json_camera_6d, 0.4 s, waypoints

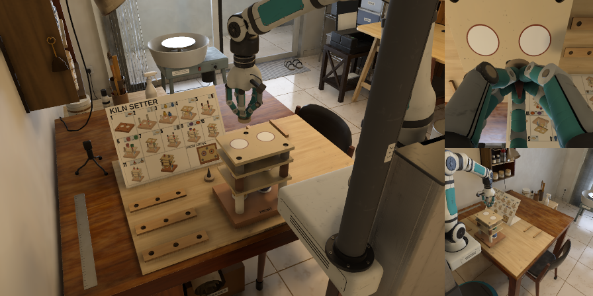R 66 -107 1050, 4 82 58, -86 -27 44, 7, tips 0 -11 146, 10 -3 146, 7 10 146, -8 10 145, -11 -4 145. Base. Camera 860, -4 -82 -57
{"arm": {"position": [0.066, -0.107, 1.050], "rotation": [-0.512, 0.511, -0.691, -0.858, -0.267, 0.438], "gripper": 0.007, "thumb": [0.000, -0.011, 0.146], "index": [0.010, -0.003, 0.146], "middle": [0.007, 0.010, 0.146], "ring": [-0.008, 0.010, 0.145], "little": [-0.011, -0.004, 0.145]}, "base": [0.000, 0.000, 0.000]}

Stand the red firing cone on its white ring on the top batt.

{"arm": {"position": [0.047, -0.097, 1.023], "rotation": [-0.511, 0.503, -0.697, -0.859, -0.266, 0.438], "gripper": 0.000, "thumb": [0.000, 0.002, 0.138], "index": [-0.012, 0.002, 0.130], "middle": [-0.005, -0.007, 0.133], "ring": [0.004, -0.004, 0.133], "little": [0.005, 0.002, 0.134]}, "base": [0.000, 0.000, 0.000]}
